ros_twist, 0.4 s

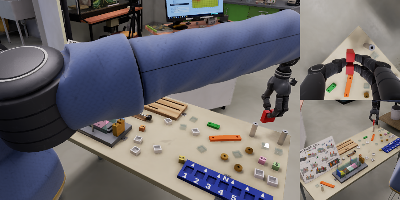R 830 -790 132, -2 -2 -100, -89 -46 3, 15, tips 0 -19 176, 15 18 178, -15 19 178. Base. Camera -160 -498 727, 81 24 -53, 29 -96 2

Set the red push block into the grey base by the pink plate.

twist: {linear: {x: -0.071, y: 0.230, z: 0.111}, angular: {x: 0.00, y: 0.00, z: 0.28}}
gripper: {position: 0.000}
thumb: {thumb_x: 0.000, thumb_y: 0.000, thumb_z: 0.000}
index: {index_x: 0.000, index_y: 0.000, index_z: 0.000}
middle: {middle_x: 0.000, middle_y: 0.000, middle_z: 0.000}
cmd_vel: {linear: {x: 0.000, y: 0.000}, angular: {z: 0.000}}
